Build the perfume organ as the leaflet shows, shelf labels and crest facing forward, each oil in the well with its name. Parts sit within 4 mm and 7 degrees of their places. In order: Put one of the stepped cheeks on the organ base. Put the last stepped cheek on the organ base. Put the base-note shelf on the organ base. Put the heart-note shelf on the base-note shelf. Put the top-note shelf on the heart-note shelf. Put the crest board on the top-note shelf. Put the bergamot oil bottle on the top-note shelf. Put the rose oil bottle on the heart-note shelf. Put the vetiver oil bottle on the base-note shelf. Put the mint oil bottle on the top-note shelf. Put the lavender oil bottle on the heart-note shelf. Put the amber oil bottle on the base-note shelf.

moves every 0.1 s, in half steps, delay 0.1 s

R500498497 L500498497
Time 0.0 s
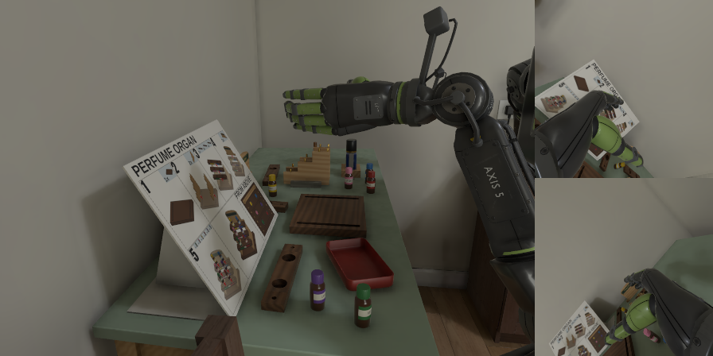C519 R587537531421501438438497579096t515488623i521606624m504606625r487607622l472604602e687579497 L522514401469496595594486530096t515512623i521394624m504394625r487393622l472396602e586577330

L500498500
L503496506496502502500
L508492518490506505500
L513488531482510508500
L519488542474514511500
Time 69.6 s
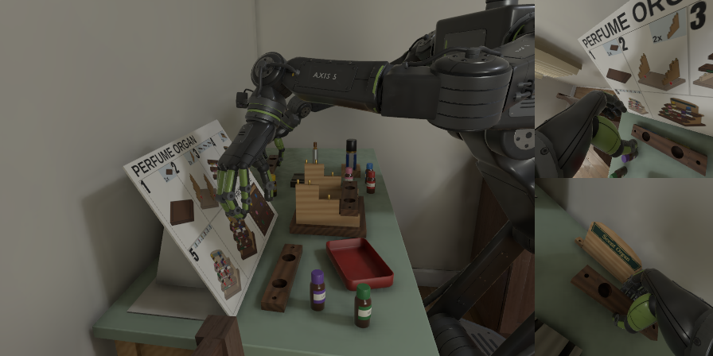C519 R497587555498600500400498508036t515520624i521571625m504570625r487569621l472568609e591526587 L490559392521598496581485557055t515488625i521418625m504417625r488417622l473419611e565513366

hold
hold
hold
R505470494500496500500
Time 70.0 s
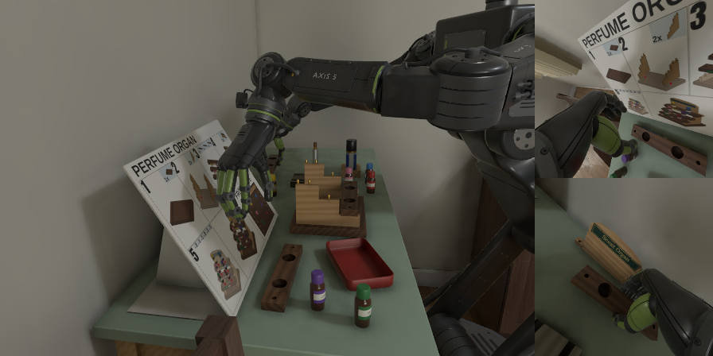C519 R497587555498600500400498508036t515520624i521571625m504570625r487569621l472568609e591526587 L490559392522598496581485557055t515488625i521418625m504417625r488417622l473419611e565513366

R508446486500488500500
R513444474501476501500
R518456462500464500500
R521468457500458500500
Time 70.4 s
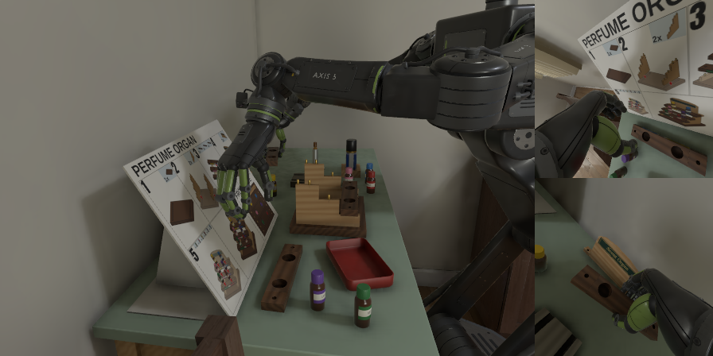C519 R499578551498600500400498494036t515520624i521571625m504570625r487569621l472568609e592522589 L490559392522598496581485557055t515488625i521418625m504417625r488417622l473419611e565513366

R519472455500458500500
R521476457500458500500
R521478457500460500500
R522480455500458500500
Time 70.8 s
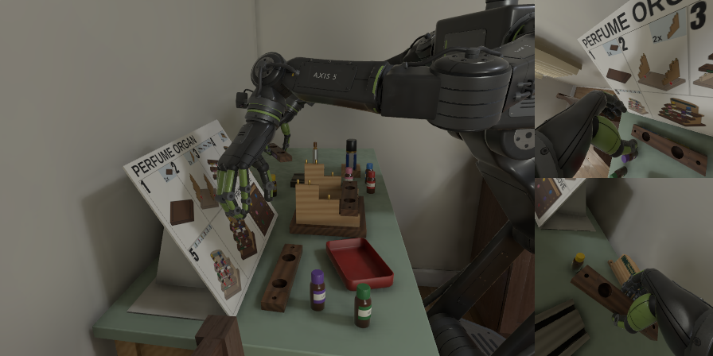C519 R503572541498600500407498463036t515520624i521571625m504570625r487569621l472568609e592520590 L490559392522598496581485557055t515488625i521418625m504417625r488417622l473419611e565513366

R521480454500458500500
R519480455500458500500
R521482457500460500500e483496492
R521484457500460500500
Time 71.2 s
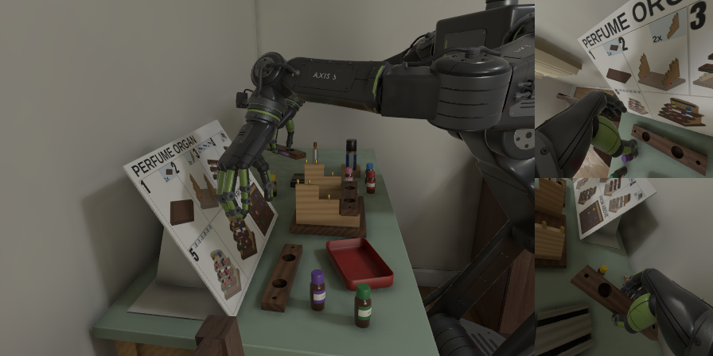C519 R507569532498600500423498436036t515520624i521571625m504570625r487569621l472568609e591520589 L490559392522598496581485557055t515488625i521418625m504417625r488417622l473419611e565513366

R522484455500458500500t499514497i499492499
R521484457500458500500
R521484457500458500500
R521484457501460499500
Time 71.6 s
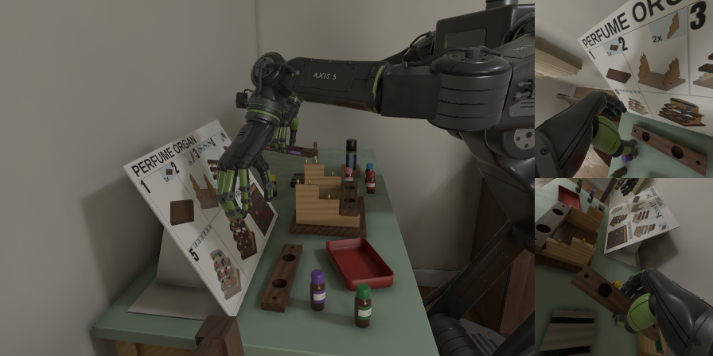C519 R512566522497600500447499415036t515520624i521571625m504570625r487569621l472568609e587520587 L490559392522598496581485557055t515488625i521418625m504417625r488417622l473419611e565513366

R522484455501460499500
R522484455500458500500
R521486457500458500500
R519484455500460500500
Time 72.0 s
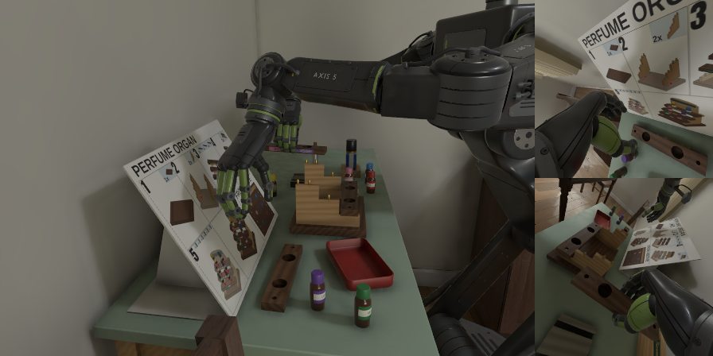C519 R516563513498600500477500403036t515520624i521571625m504570625r487569621l472568609e580522582 L490559392522598496581485557055t515488625i521418625m504417625r488417622l473419611e565513366

R521484457499460499500
R521484457500458500500
R521484457500458500500
R522486455501458499500
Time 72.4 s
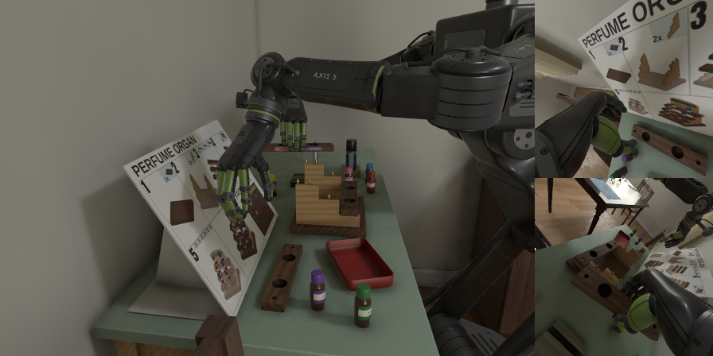C519 R520560503498600500508500400036t515520624i521571625m504570625r487569621l472568609e573524576 L490559392521598496581485557055t515488625i521418625m504417625r488417622l473419611e565513366

R521486457501460499500
R522484455500460500500
R521484457500458500500e463490458
R521486457500458500500e464494453
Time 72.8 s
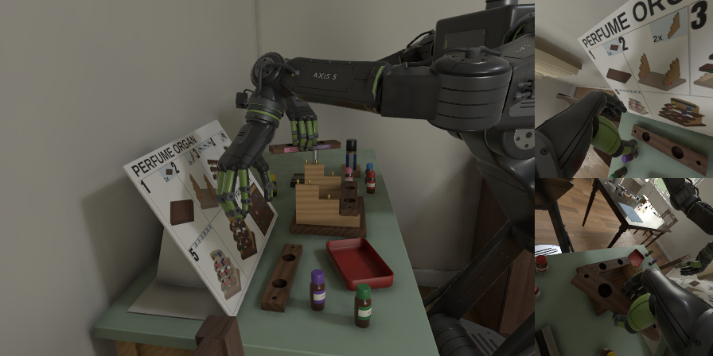C519 R524557493498600500539501408036t515520624i521571625m504570625r487569621l472568609e565524567 L490559392522598496581485557055t515488625i521418625m504417625r488417622l473419611e565513366

R521486457500460500500e467498450
R522486458500460500500
R522486458500458500500
R521488457500458500500
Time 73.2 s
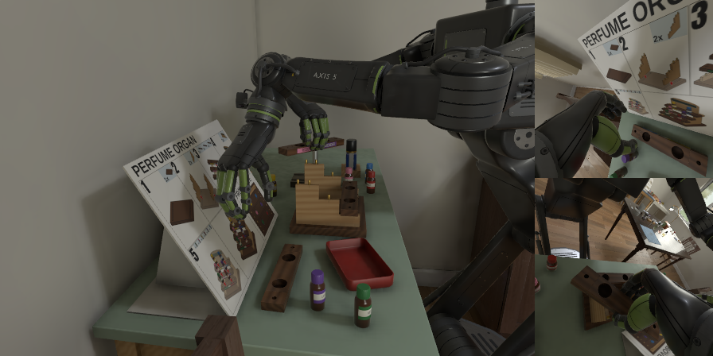C519 R528555484498600500566501425036t515520624i521571625m504570625r487569621l472568609e558523557 L490559392521598496581485557055t515488625i521418625m504417625r488417622l473419611e565513366

R521490457500460500500
R522492458500460500500
R522492458501460501500e475486439
R522496458501458501500e476474443
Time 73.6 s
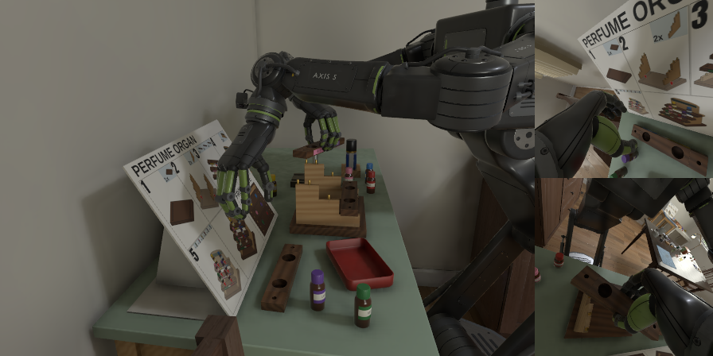C519 R532553474498600500586501449036t515520624i521571625m504570625r487569621l472568609e552522545 L490560392522598496581485557055t515488625i521418625m504417625r488417622l473419611e565513366

R521500460500458500500e477462446
R520510458500460500500e481468444
R520524461500462500500e486480444
R513550477500476500500e496496466
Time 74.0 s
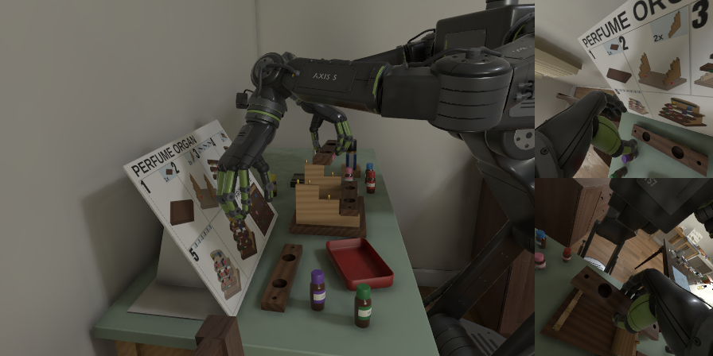C519 R536555465498600500598502478036t515520624i521571625m504570625r487569621l472568609e547516533 L490560392522598496581485557055t515488625i521418625m504417625r488417622l473419611e565513366

R505568494500492500500e504518487
R503560503e505526494
R503540503
R503518503499500501500
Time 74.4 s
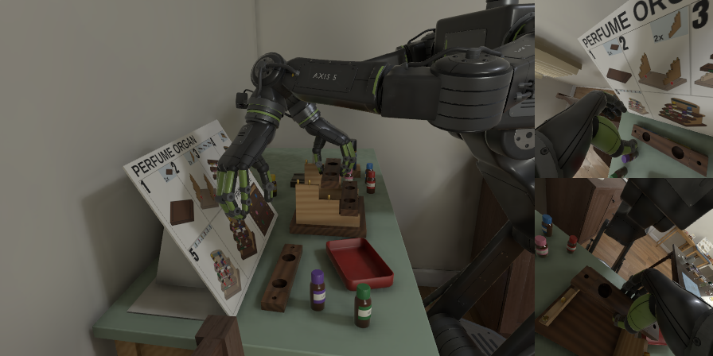C519 R537568463499600501599501485036t515520624i521571625m504570625r487569621l472568609e547518528 L490560392522598496581485557055t515488625i521418625m504417625r488417622l473419611e565513366

hold
hold
hold
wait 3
R502498504
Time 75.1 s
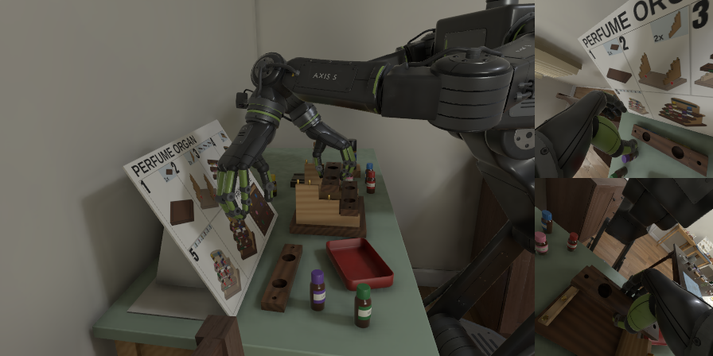C519 R537570463498600500599502485036t515520624i521571625m504570625r487569621l472568609e547519528 L490560391521598496581485557055t515488625i521418625m504417625r488417622l473419611e565513366

hold
R502498504
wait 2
R500504503501500499500
R499510504503500497500
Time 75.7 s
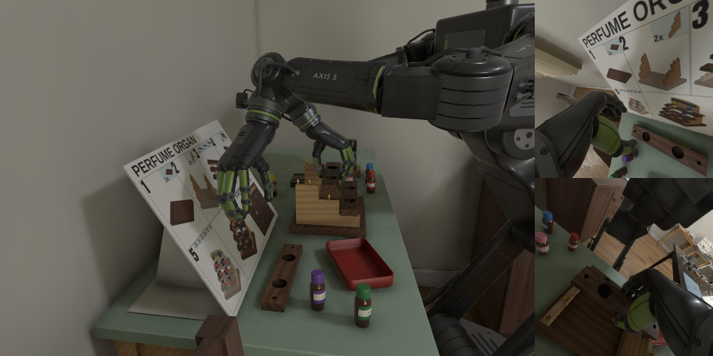C519 R537570463498600500599502485036t515520624i521571625m504570625r487569621l472568609e547519528 L490560392521598496581485557055t515488625i521418625m504417625r488417622l473419611e565513366

R500512503
R501508501
R503508500
R503508500
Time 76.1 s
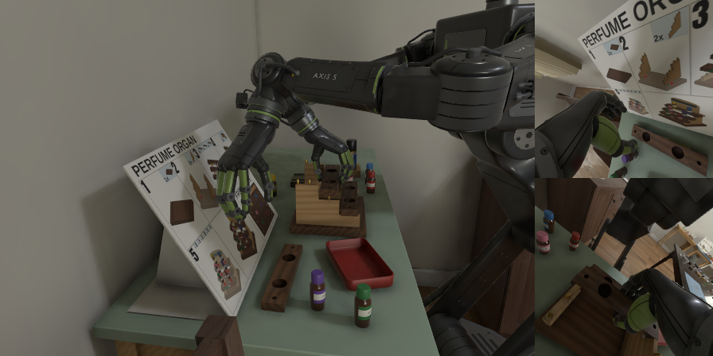C519 R537572463500600502599501485036t515520624i521571625m504570625r487569621l472568609e547521527 L490560391522598496581485557055t515488625i521418625m504417625r488417622l473419611e565513366

R501508501
R503508503
R503508503
R501506501
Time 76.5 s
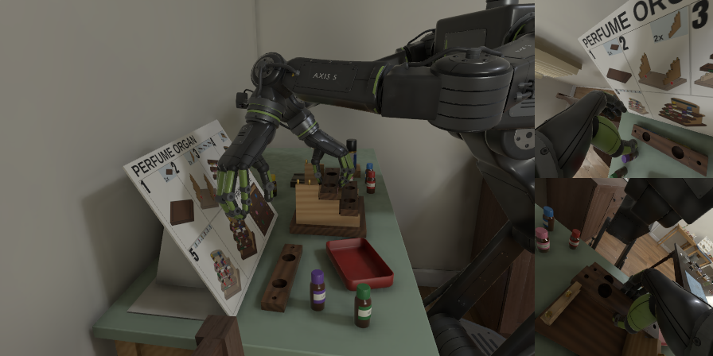C519 R537575463500600501599501485036t515520624i521571625m504570625r487569621l472568609e547522527 L490560392521598496581485557055t515488625i521418625m504417625r488417622l473419611e565513366

R501504501
hold
hold
hold
hold
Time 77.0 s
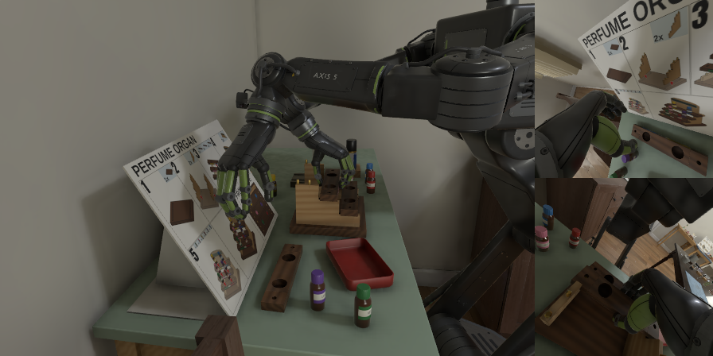C519 R537575463500600501599501485036t515520624i521571625m504570625r487569621l472568609e548522527 L490559392521598496581485557055t515488625i521418625m504417625r488417622l473419611e565513366

Rt499507499i500496499m500498500r500499500
Rt500499500i500499500m500499500r500499500
Rt500498500i500502500m500502500r500502500l500502500
Rt500496500i500504500m500504500r500504500l500505500
Rt500493500i500510500m500510500r500507500l500514500
Rt500495500r500510500l500514500
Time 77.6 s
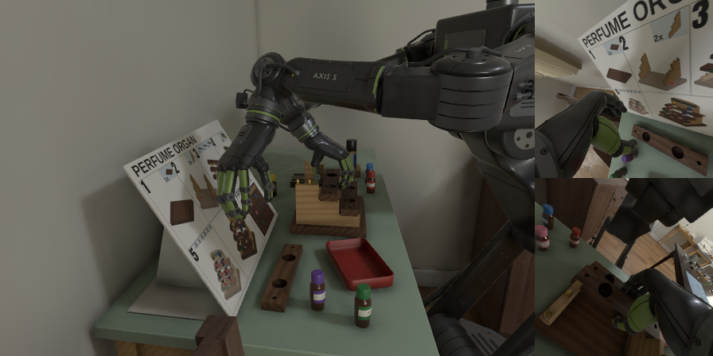C519 R537576463500600501599501485042t515517624i521574625m504573625r487572622l472571609e548523527 L490560392522598496581485557055t515488625i521418625m504417625r488417622l473419611e565513366

Rt500498500i500505500l501509500
hold
R503492503 L506504503501506501500
R503482503 L512514505504516504500
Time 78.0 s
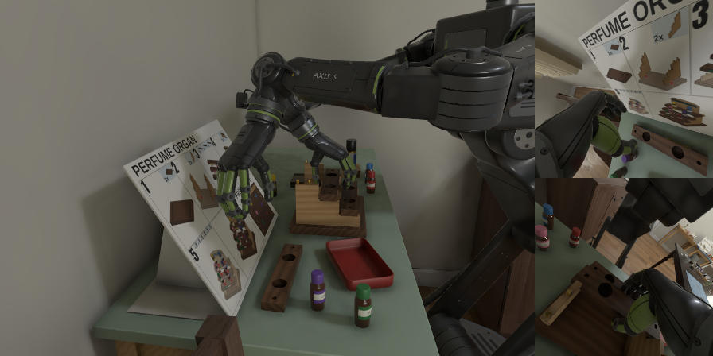C519 R537576463500600501599501485053t515513624i521581626m504580625r487580621l473583610e548523527 L490560392521598496581485557055t515488625i521418625m504417625r488417622l473419611e565513366

R501474501 L519522506506524505500e524510471
R503470500 L520526505507530507500e528508466
R507458504499504501500 L520528508507532507500e533516468
R513442509496510504500 L520528508507532507500e533518470
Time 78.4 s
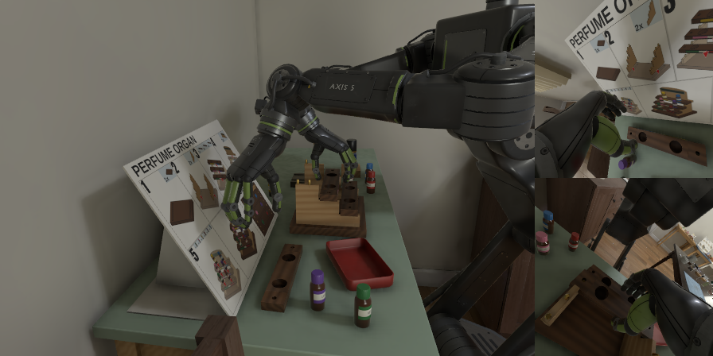C519 R537570463499600501599501485053t515513624i521581626m504581625r487581621l473583610e547521527 L493565392517599497591486539055t515488625i521418625m504417625r488417622l473419611e570515360

R522428518493520507500 L519528509506532508500
R531422523491528510500e507466572 L519528509506532508500
R535420527489532512500 L520530511506534508500
R536420525488534510500 L519530509506534508500
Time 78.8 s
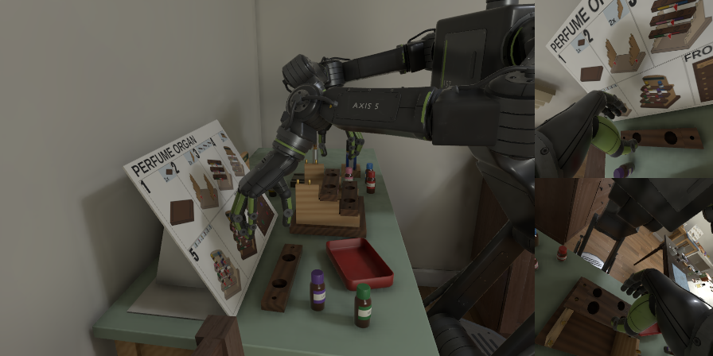C519 R542555467492600496595507468053t515513624i521581626m504581625r487581621l473583610e548515539 L497572394510599498598490515055t515488625i521418625m504417625r488417622l473419611e577518353

R535420524486534509500 L519530506505532510500
R534420526486534509500 L520530505503532508500
R532422527485532508500 L520530505503532508500
R532422527485532508500e532466565 L520530508503532508500
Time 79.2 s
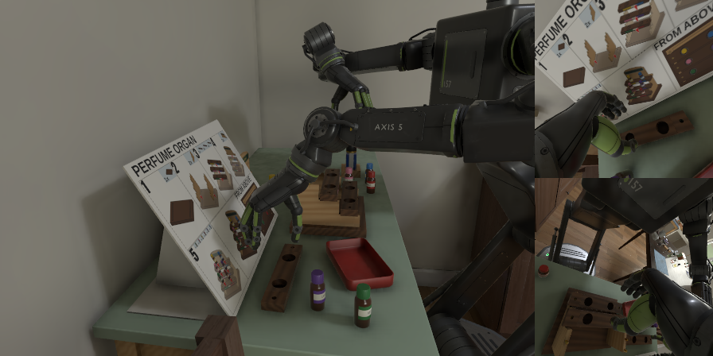C519 R549538471482598490583509445053t515513624i521581626m504581625r487581621l473583610e553508555 L500579395504600499599496489055t515488625i521418625m504417625r488417622l473419611e584521348

R535422527483532506500 L517530508502526507500
R536422525483532506500 L512528505502518504500
R536422525483532506500 L507522501501510501500
R536424525480530506500
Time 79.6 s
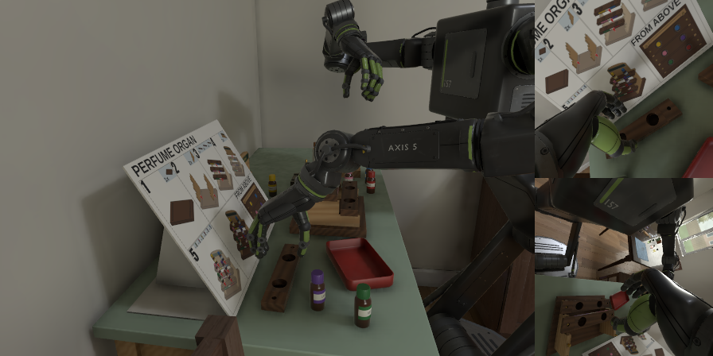C519 R557521477473595483566505425053t515513624i521581626m504581625r487581621l473583610e561501568 L503586397500600500596500472055t515488625i521418625m504417625r488417622l473419611e588523346

R532430524482528505500 L501500501
R529440521485524505500 L501498501
R520458513489516503500e529478524
hold
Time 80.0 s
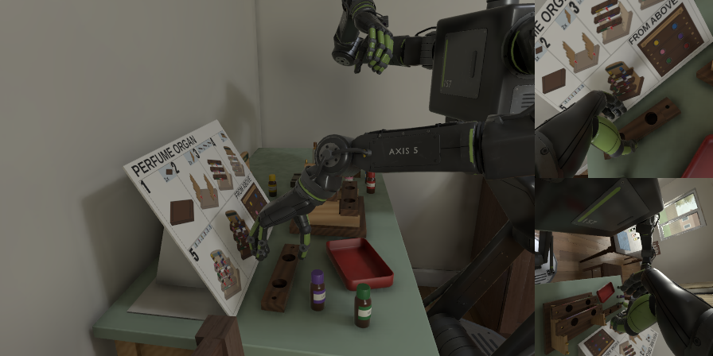C519 R563507481464591477550498413053t515513624i521581626m504581625r487581621l473583610e570495578 L503587397500600500596500471055t515488625i521418625m504417625r488417622l473419611e588524346

R503496500
hold
R501498501500500500500
hold
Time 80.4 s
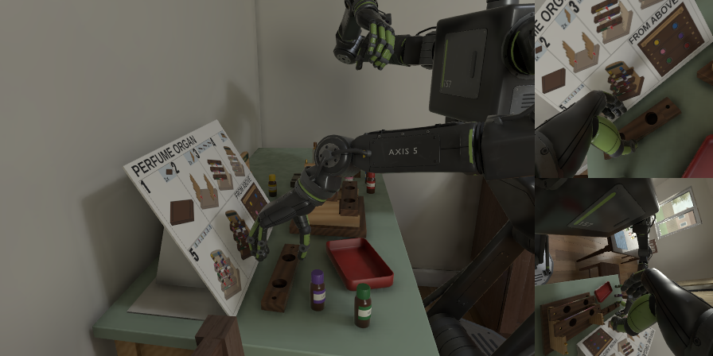C519 R563505481464590476549497413053t515513624i521581626m504581625r487581621l473583610e572494579 L503587397500600500596500472055t515488625i521418625m504417625r488417622l473419611e588524346

hold
hold
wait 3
R501500499
hold
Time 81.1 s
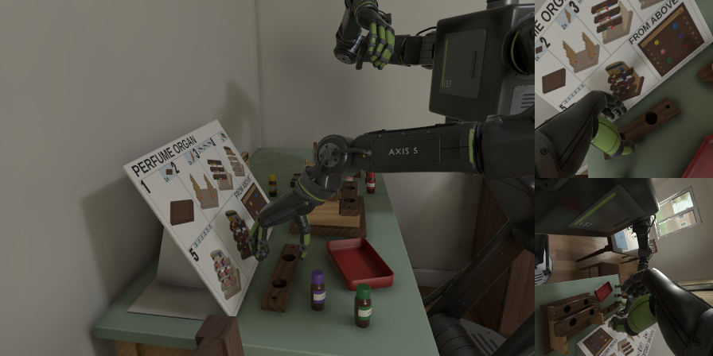C519 R563505481464590476549497413053t515513624i521581626m504581625r487581621l473583610e572494579 L503587397500600500596500472055t515488625i521418625m504417625r488417622l473419611e588524346

hold
hold
L503514503499502501500
L503530503t500499500i500501500r500503500l499496498
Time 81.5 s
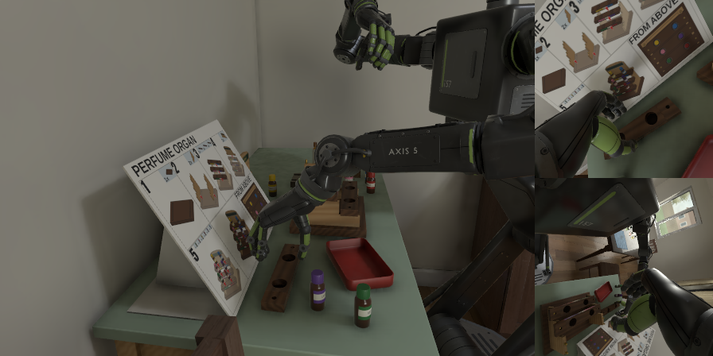C519 R563506481464590476549497413053t515513624i521581626m504581625r487581621l473583610e572494579 L503587397499600500596501471055t515488625i521418625m504417625r488417622l473419611e588524346

L504538501t500494500i500503500m500502500l499499498
L504536501t500499500i500501500m500501500l499495498
L503530503t500494500i500503500m500502500l500500498
L501520501t500501500i500501500l500499499
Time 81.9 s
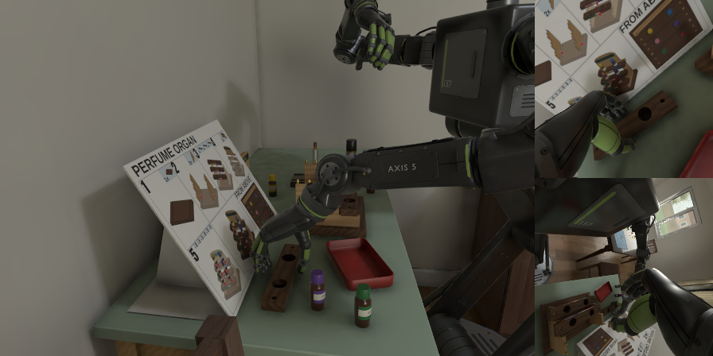C519 R563506481464590476549497413053t515513624i521581626m504581625r487581621l473583610e572494579 L504596397499600500596501471051t515485625i521419625m504419625r488419622l472416610e588527348

L501510501l500502500
Lm500501500
Lt500502500
Lt500496500i500505500m500505500r500505500l500504500
R503498500 Lm500505500
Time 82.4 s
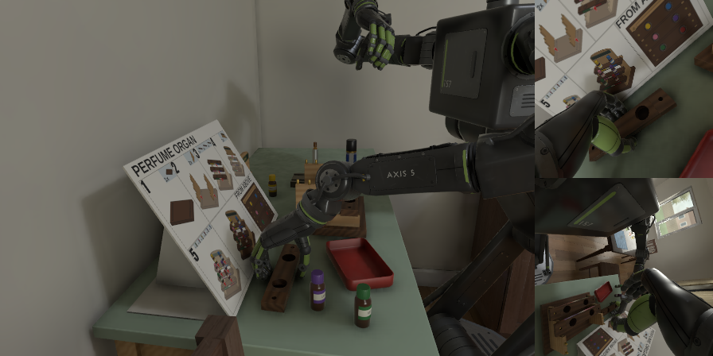C519 R563506481464590476549497413053t515513624i521581626m504581625r487581621l473583610e572494579 L503598397499600500596501471049t515485624i521421625m504420625r488420622l472418609e588529349

Li500505500m500505500r500505500l500504500
Lt500495500i500505500m500505500r500505500l500504500
Li500505500m500505500r500505500l500504500
Lt500495500i500505500m500505500r500505500l500504500
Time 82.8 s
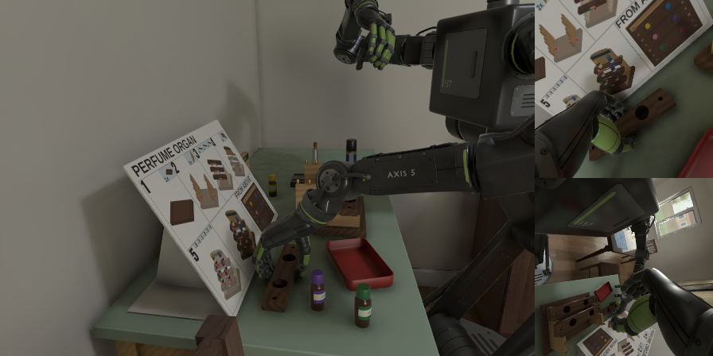C519 R563505481464590476549497413053t515513624i521581626m504581625r487581621l473583610e572494579 L504598397499600500596501471040t515482625i521427625m504427625r488427622l472424609e588529349

Lt500494500i500501500m500505500r500505500l500504500
Lt500499500m500502500r500505500l500504500
Lt500493498i500504499m500501499r500505500l500506500
Lt501487498i500507499m500502499r500502499
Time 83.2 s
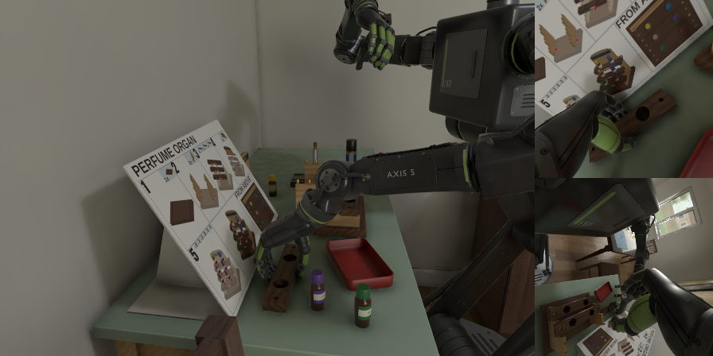C519 R563506481464590476549497413053t515513624i521581626m504581625r487581621l473583610e572494579 L504598397499600500596501471038t515482625i521429626m504430626r488432622l472429609e588529349

L501496499t501482496i500508498m500503498r500503499
L503482500m500503499
L501464501500500500500i500508498m500504499r500502499l500501500
L501450501t500484497e498474490
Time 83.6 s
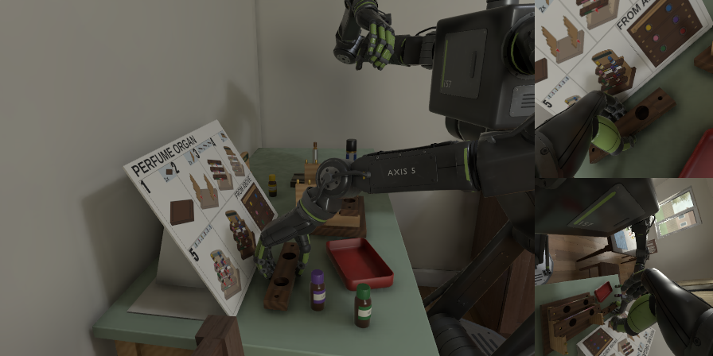C519 R563506481464590476549497413053t515513624i521581626m504581625r487581621l473583610e572494579 L504596397499600500596501471035t516480624i521429625m504430625r487432622l472433609e588528348

L501450501i500509498m500505499
L501468501
hold
hold
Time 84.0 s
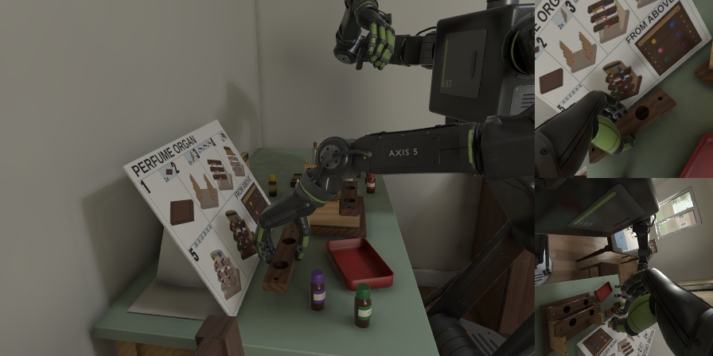C519 R563505481464590476549497413053t515513624i521581626m504581625r487581621l473583610e572494579 L504588397500600500596500471035t516480624i521430625m504430625r487431621l472433609e588524346

hold
hold
L505478510500510500500
L506462520500524500500
L507460525500532500500
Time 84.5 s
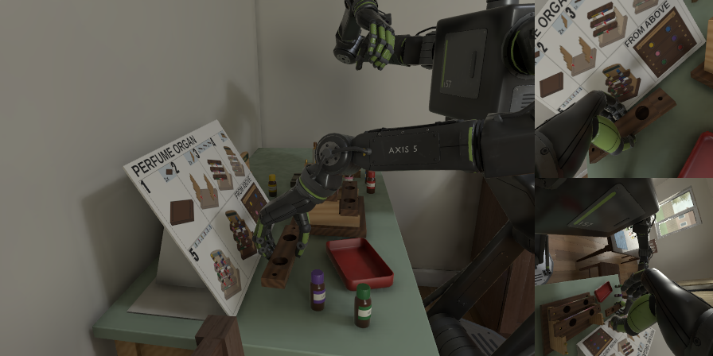C519 R563506481464590476549497413053t515513624i521581626m504581625r487581621l473583610e572494579 L504585398500600500594500465035t516480624i521430625m504430625r487432621l472433609e588523346

L511470529500538500500
L511472532500542500500t499484497
L511472532500542500500
L511474532500542500500
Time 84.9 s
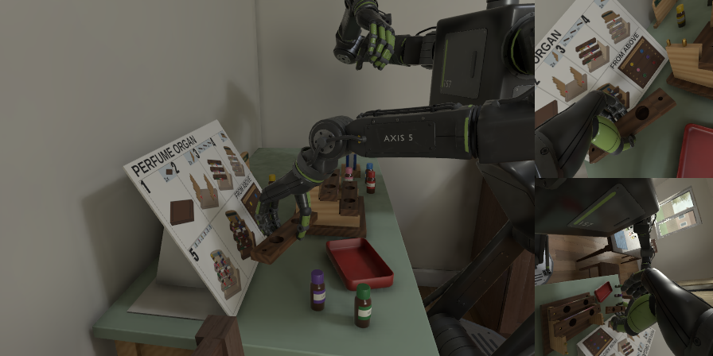C519 R563506481464590476549497413053t515513624i521581626m504581625r487581621l473583610e572494579 L506579405499600500580500440035t515480624i521430625m504430625r487431621l472433609e587520346

L511476532500542500500
L511474532500542500500
L511474532500542500500
L511476532500542500500
